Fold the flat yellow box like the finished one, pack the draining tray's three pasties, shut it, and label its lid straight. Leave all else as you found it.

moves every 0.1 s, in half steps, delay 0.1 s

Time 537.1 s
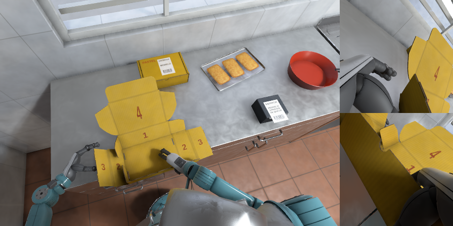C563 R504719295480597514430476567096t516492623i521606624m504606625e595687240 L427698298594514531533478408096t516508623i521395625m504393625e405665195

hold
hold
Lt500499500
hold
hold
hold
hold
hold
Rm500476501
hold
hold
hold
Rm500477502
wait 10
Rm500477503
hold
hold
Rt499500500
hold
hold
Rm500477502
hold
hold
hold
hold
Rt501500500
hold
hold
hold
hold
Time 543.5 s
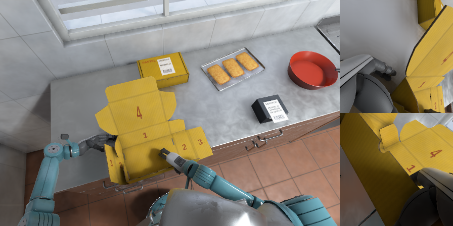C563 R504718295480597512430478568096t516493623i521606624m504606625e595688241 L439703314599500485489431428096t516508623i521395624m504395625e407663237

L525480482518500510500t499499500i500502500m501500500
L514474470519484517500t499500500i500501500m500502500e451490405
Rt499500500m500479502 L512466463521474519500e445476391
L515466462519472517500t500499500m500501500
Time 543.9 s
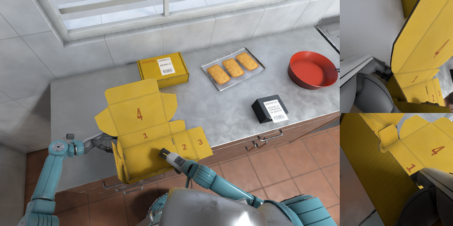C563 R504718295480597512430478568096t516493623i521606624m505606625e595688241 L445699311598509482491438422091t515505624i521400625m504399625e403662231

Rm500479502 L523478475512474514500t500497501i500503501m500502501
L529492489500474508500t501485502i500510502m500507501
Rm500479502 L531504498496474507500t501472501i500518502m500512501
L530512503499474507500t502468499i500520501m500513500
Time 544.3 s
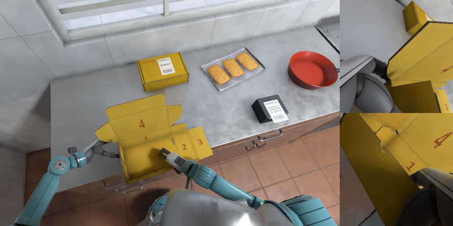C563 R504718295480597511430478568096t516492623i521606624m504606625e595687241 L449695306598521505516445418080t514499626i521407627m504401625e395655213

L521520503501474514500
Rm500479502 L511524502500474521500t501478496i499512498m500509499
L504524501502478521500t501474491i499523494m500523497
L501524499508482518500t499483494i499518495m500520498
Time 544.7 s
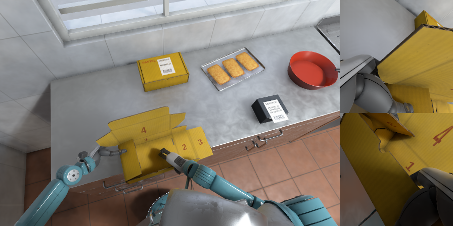C563 R504718295480597511430478568096t516492623i521606624m504606625e595687241 L452698307593530521534448422043t518476625i521423627m504411625e393652212

L498524496511486518500t498494497i500510497m500513499
L497520494514488518500t497506501i500499500
L498522493509486517500t496519504i500488502m500497501
Rt501500500m498481503 L498522493504480514500t496527504i500481502m500489501
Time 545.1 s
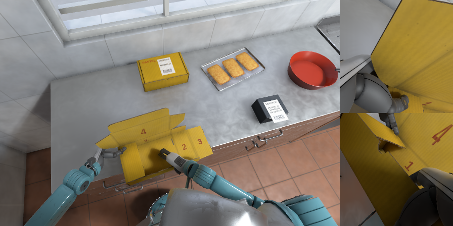C563 R504718295480597511430478568096t515492623i521606624m505605625e595687241 L452700308586538533548460422019t519464621i521434624m504426625e396656207

L496518496499482510500t495531502i500480501m500485501
Lt495526499i500488500m500487500
L497508503497496503500t495519497i500496499
L497506503499498501500t495511498m500500499
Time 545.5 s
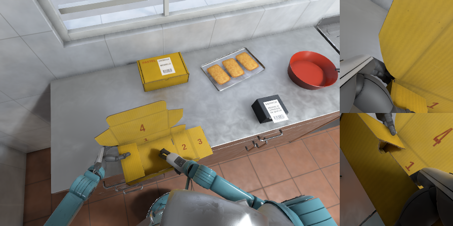C563 R504718294480597511430478568096t516492623i521606624m504606625e595687241 L452702307580543542558465426067t517495625i521414626m504412626e402663201

Lt495504499m500503500
Rm499481503 Lt495499500
Lt496496500m500502500
Rt499500500 Lt496495500
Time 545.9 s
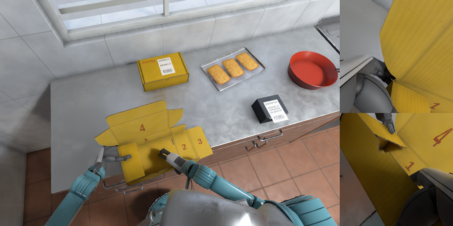C563 R504718294480597511430478567096t516492623i521606624m504606625e595687241 L452703307579543543558465427076t515504623i521414625m504412625e402663201

Lt496493500
Rm499481503 Lt496492500
Lt497492500
Lt497492500
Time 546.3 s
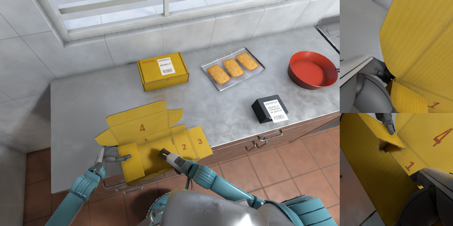C563 R504718294480597511430478567096t516492623i521606624m504606625e595687241 L452703307579543543558465427071t515499624i521414625m504413625e402663201

Lt497492500
Lt497492500
Lt498492500
Lt498491500
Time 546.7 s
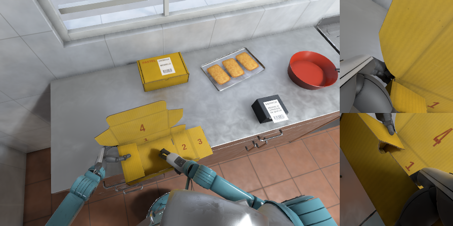C563 R504718294480597511430478567096t516492623i521606624m504606625e595687241 L452703306580543543558465427068t514496624i521414625m504413625e402663201

Rm499481503
Lt498491500
hold
hold
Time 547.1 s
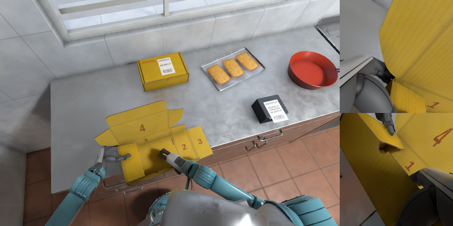C563 R504718294480597511430478568096t516492623i521606624m504606625e595687241 L452703306580543543558465427065t515494624i521414625m504413625e402663201

Lt498492500
Rt501500500
Lt498493500
Lt498493501
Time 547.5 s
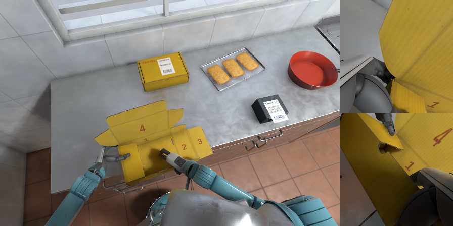C563 R504718294480597511430478568096t516492623i521606624m504606625e595687241 L452703306580543543558465427064t515492624i521414625m504413625e402663201

hold
Rm498482502
Lt498494500
R507530498 Lt498495500
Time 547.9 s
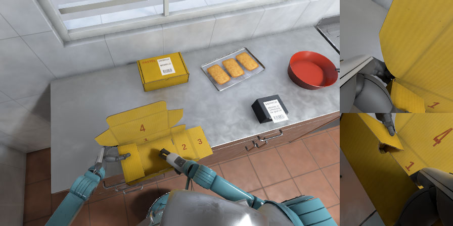C563 R504718294480597511430478568096t516492623i521606624m504606625e595687241 L452703306580543543558465427063t515491625i521414625m504413625e402663201

Rt499500500
Rm499482503
Lt498496499
hold
Lt498497499
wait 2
Lt498497500
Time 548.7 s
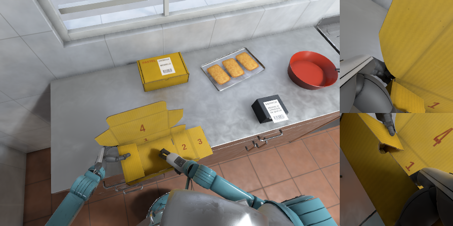C563 R504718294480597511429478567096t516492623i521606624m504606625e595687241 L452703307579543543558465427064t515492624i521414625m504413625e402663201

hold
hold
Lt498498500
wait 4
L498506496502488507500
Rm499483503 L498508490502474513500t498499500i500499500m500499500
L495510487499460516500e588568453
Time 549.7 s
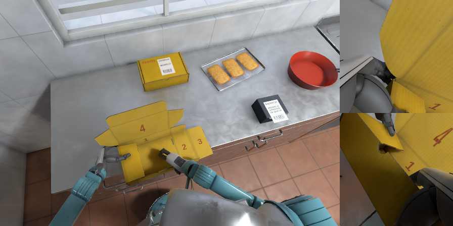C563 R504718294480597511429478567096t516492623i521606624m504606625e595687241 L452703306576545547563467430064t516492624i521414625m504413625e404665200

L494512492494452516500t497501500i500498500m500499500e604572465
Rt501500500 L493512493488450516500t496502500m500499500e609566481
L497512492487454515500t496499500i500501500m500501500e605554495
L504512487482462516500t496497500e587540506
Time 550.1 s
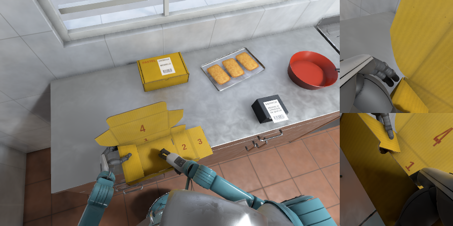C563 R504718294480597511430478568096t516492623i521606624m504606625e595688241 L450704304553555565585472455068t516495624i521412625m504412625e423678192

L509514484480470517500t498498500i500504500m500503500
Rm499483502 L512516484477476517500t499497500m500501500
L512518487475480515500t499490500i500507501m500503500
Rt499500500 L514518491475480513500t499480499i500512500m500505500
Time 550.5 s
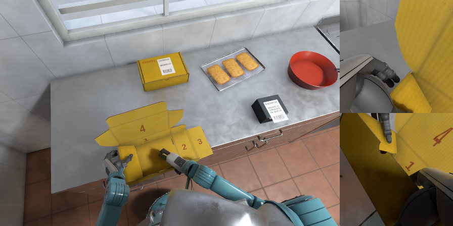C563 R504718294480597511430478567096t516492623i521606624m504606625e595687241 L451707301533568565594477477063t518493624i521416625m504414625e438685195

L512520492475482513500t498478498i500513499m500506499
L510518495475492518500t499477496i499513498m500507499
L507516498476500521500t499488497i500506499m500503499
Rm499483503 L508516500476504524500t498492498i500511498m500509499
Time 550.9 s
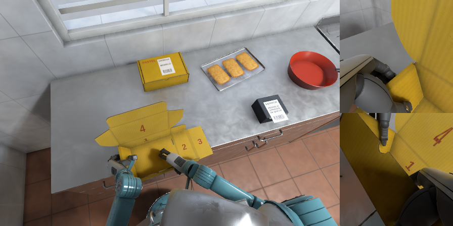C563 R504718294480597511430478567096t516492623i521606624m504606625e595687241 L453710299519581556598484489033t518472623i521427624m504421624e447688201

L508514500477502525500t498497500i500511499m500509500e509504538
L508516497477498520500t498489497i499518496m500511499
L508518494478492512500t499484495i499520495m500508499
L507518493481490507500t498480493i499523493m500509498
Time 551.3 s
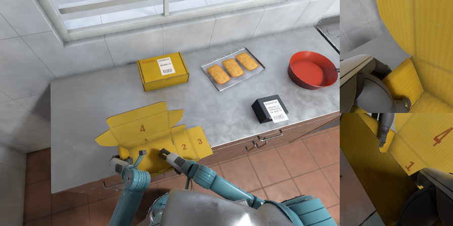C563 R504718294480597511430478568096t516492623i521606624m504606625e595687241 L453711298506590543600498491024t520469622i521429625m504431624e450689209

L505516491485488505500t497481494i499524493
L504518490487488502500t496482494i499525492
L504518490490488502500t495482494
L501520490492492500500t496480493i499521494
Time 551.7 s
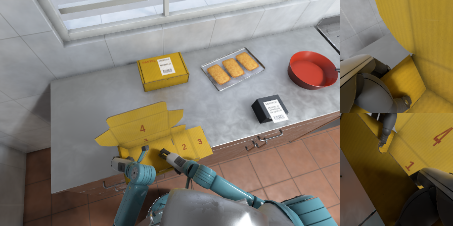C563 R504718294480597511430478568096t516492623i521606624m504606625e595687241 L454712297500593537600500500020t522467622i522430625m504435623e454690214

hold
L498520490
L495520490
L494520489
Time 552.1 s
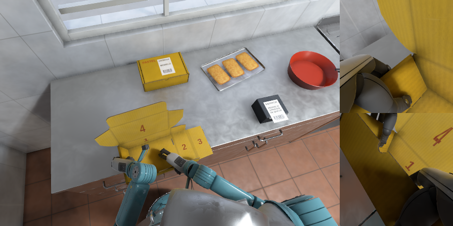C563 R504718294480597511430478568096t516492623i521606624m504606625e595687241 L454712297499593537600500502019t523466622i523430625m504435623e456690214

L492518490
L490516491
Rm498483503 L488516489
L488514489
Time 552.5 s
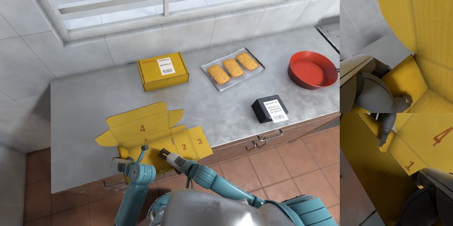C563 R504718294480597511430478568096t516492623i521606624m505607625e595687241 L453712296499593537600500502018t525467622i523432625m504436623e455690214

L487514491
L488512492
L491512492t494478492
Li498517494
hold
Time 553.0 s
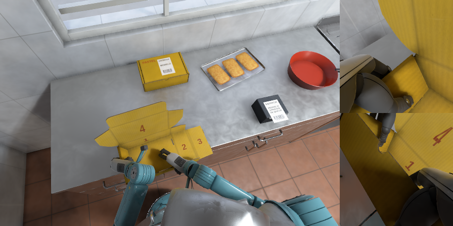C563 R504718294480597511429478567096t516492623i521606624m505607625e595687241 L453712296500593536600500502017t525468623i522434625m504438622e455690214

hold
hold
hold
hold
hold
Rm497482503
hold
hold
Lt493478492
Rt501500500
hold
hold
hold
hold
Rt499500500
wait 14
Lt492478492
hold
hold
hold
hold
hold
hold
hold
hold
L500508494t496489497i500508498
L507504495496496502500t501500500i500501500m500501500
Rm498483503 Lt500501500i500499500m500499500
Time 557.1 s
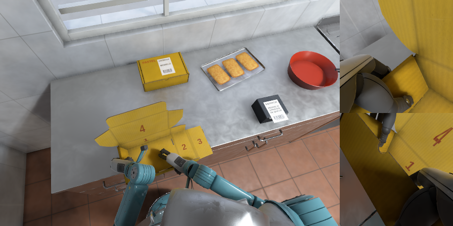C563 R504718294480597511429478567096t516492623i521606624m504606625e595687241 L453712296499593536600500502017t525468623i521434625m504438622e455690214

L504506498t499502500i500499500m500498500
L503512500t498503500i500499499
L503518503t489500501i499503499m500497502
Rm499483503 L501516501t491488498i499511498m500501501
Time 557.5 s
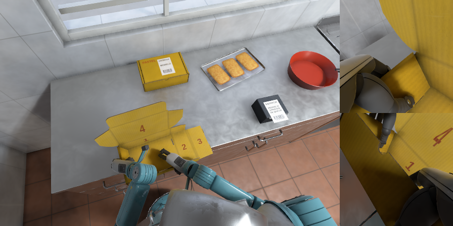C563 R504718294480597511429478567096t516492623i521606624m504606625e595687241 L454712295498594535600501503023t526471623i522431625m504435623e456690214

L499508501t495477493i499517496m500505499
Lt500471489i499520494m500508497
L497506500t500473489i499520493
L494506500t500473489i500521493m500507498
